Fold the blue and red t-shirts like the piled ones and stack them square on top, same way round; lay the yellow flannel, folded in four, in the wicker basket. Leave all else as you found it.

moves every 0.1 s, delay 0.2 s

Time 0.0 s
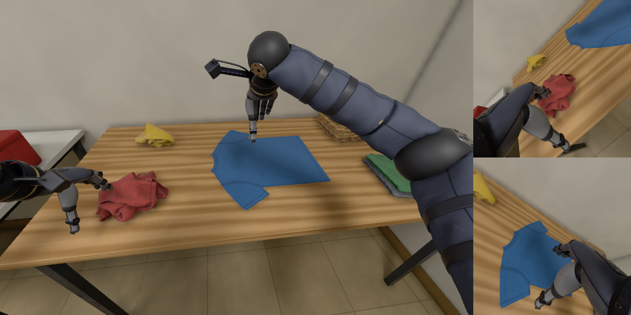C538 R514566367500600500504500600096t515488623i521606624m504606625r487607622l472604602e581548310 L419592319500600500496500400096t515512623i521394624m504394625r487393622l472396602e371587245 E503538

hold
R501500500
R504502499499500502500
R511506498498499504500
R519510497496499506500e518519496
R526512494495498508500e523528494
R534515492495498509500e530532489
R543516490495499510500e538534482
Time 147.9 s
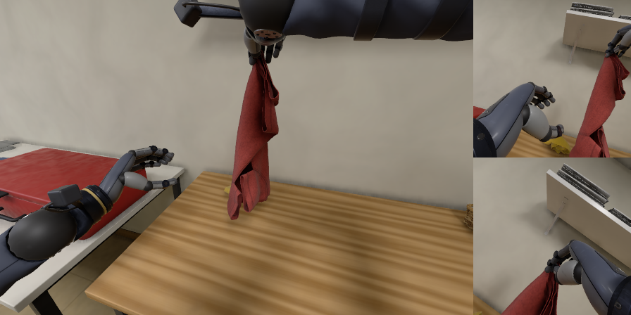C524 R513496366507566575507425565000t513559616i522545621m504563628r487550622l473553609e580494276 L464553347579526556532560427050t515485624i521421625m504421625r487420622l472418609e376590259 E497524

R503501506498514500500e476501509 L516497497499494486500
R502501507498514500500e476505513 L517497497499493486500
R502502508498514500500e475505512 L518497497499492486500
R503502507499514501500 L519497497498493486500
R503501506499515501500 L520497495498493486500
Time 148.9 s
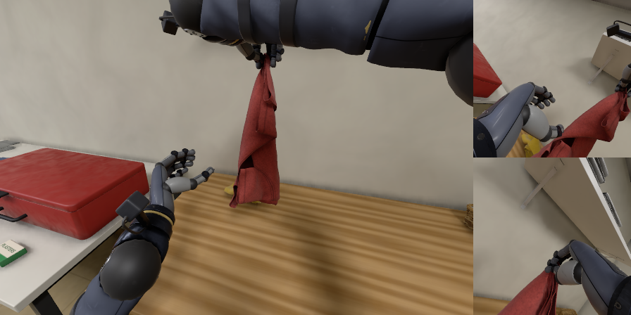C524 R517498373540572557542430558000t513559616i522545621m504563628r487550622l473553609e553497285 L482548345565490575574528439050t515485624i521421625m504421625r487420622l472418609e421624277 E497524

R503502507499515501500e467523516 L523496495499492486500e537494513
R502502507499514501500e463525512 L522496495499492486500e535492514
R502502505499510500500 L518497496499494488500e528492511
R501500502500506500500 L513497497499496491500e519493508
R501499500 L507498498
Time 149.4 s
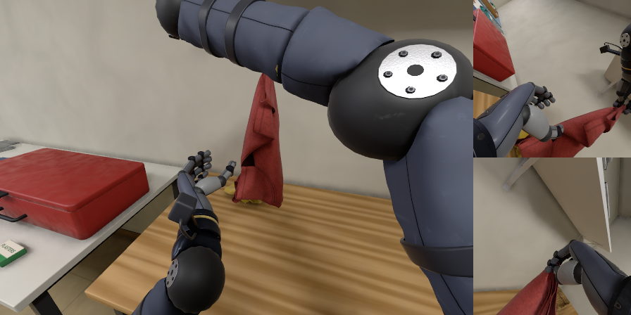C524 R518499376552574543558433547000t513559616i522545621m504563628r487550622l473553609e536508292 L493546343549476584587506450050t515485624i521421625m504421625r487420622l472418609e444624283 E497524

hold
hold
hold
hold
L500500499
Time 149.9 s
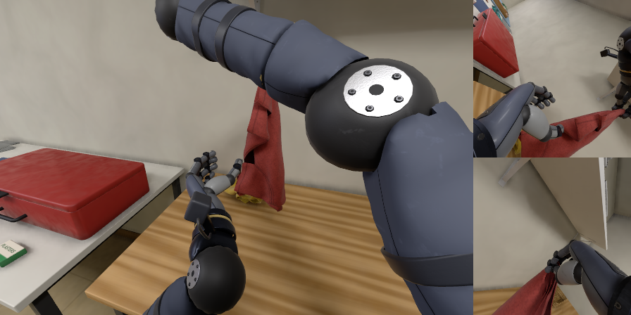C524 R519499377553574541559433545000t513559616i522545621m504563628r487550622l473553609e531511292 L496545342546474585588500453050t515485624i521421625m504421625r487420622l472418609e449622286 E497524

hold
hold
hold
hold
hold
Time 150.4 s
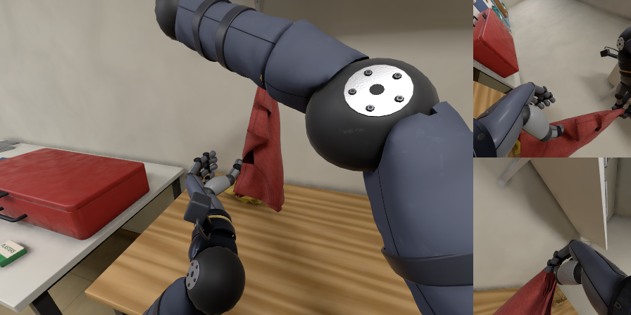C524 R519499377553574541559433544000t513559616i522545621m504563628r487550622l473553609e531511292 L496545342546474585588500452050t515485624i521421625m504421625r487420622l472418609e449622286 E497524

hold
hold
hold
hold
hold
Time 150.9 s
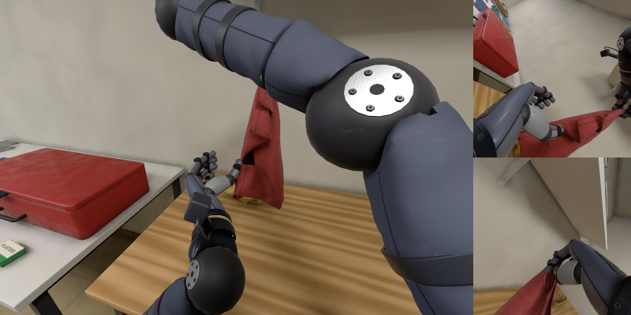C524 R519499377553574541559433544000t513559616i522545621m504563628r487550622l473553609e531511292 L496545342546474585588500452050t515485624i521421625m504421625r487420622l472418609e449622286 E497524

hold
hold
hold
hold
hold
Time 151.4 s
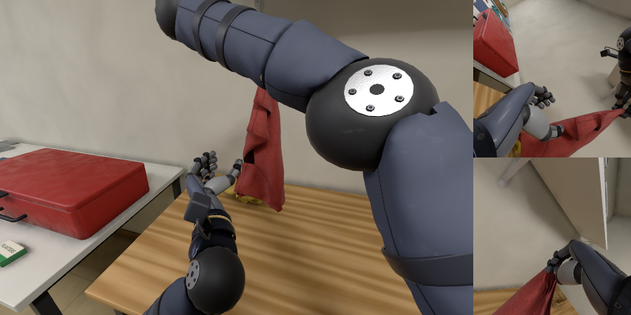C524 R519499377553574541559433545000t513559616i522545621m504563628r487550622l473553609e531511292 L496545342546474585588500452050t515485624i521421625m504421625r487420622l472418609e449622286 E497524

hold
hold
hold
hold
hold
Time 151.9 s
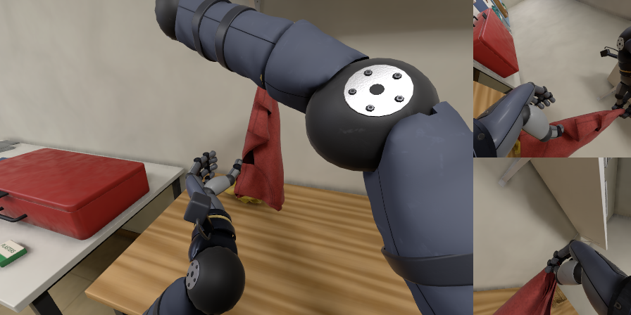C524 R519499377553574541559433545000t513559616i522545621m504563628r487550622l473553609e531511292 L496545342546474585588500452050t515485624i521421625m504421625r487420622l472418609e449622286 E497524

hold
hold
hold
hold
hold
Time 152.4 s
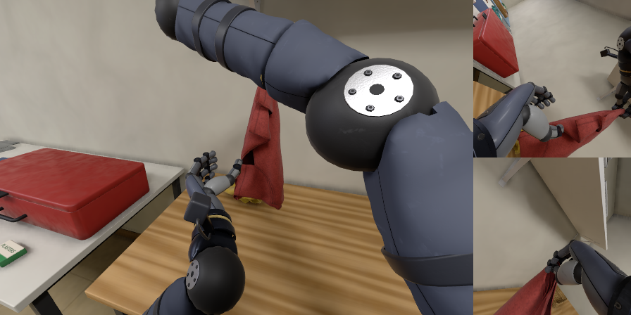C524 R519499377553574541559433545000t513559616i522545621m504563628r487550622l473553609e531511292 L496545342546474585588500452050t515485624i521421625m504421625r487420622l472418609e449622286 E497524

hold
hold
hold
hold
hold
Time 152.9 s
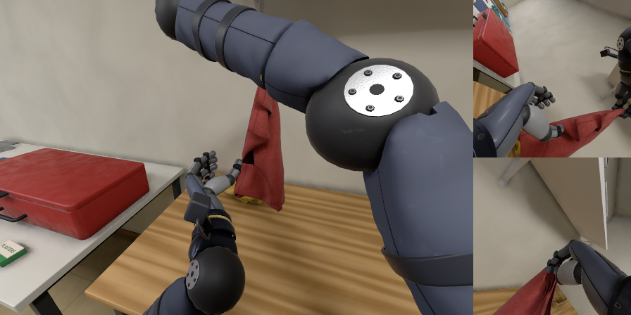C524 R519499377553574541559433545000t513559616i522545621m504563628r487550622l473553609e531511292 L496545342546474585588500452050t515485624i521421625m504421625r487420622l472418609e449622286 E497524

hold
hold
hold
hold
hold
hold
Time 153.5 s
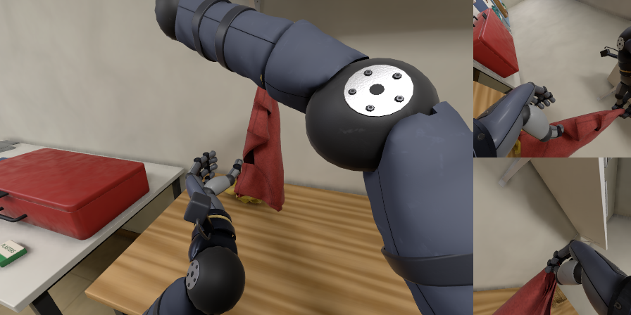C524 R519499377553574541559433545000t513559616i522545621m504563628r487550622l473553609e531511292 L496545342546474585588500452050t515485624i521421625m504421625r487420622l472418609e449622286 E497524

hold
hold
hold
hold
hold
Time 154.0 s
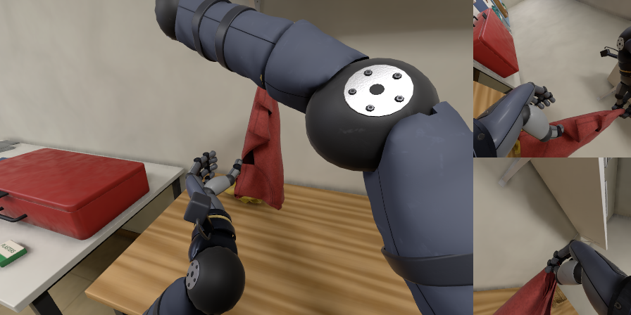C524 R519499377553574541559433545000t513559616i522545621m504563628r487550622l473553609e531511292 L496545342546474585588500452050t515485624i521421625m504421625r487420622l472418609e449622286 E497524

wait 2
L497498504500504500500i500501500m500501500r500501500l500501500e489497503
L493496508500508500500t500499500r500502500l500502500e477493507
L490494511499511501500t500493499i500504499m500502499e465488509
L489492514499514501500t500497500i500503500m500503500r500502500l500502500e458484509
L491491515499516501500t500490499i500505500m500503500r500502500e459485506
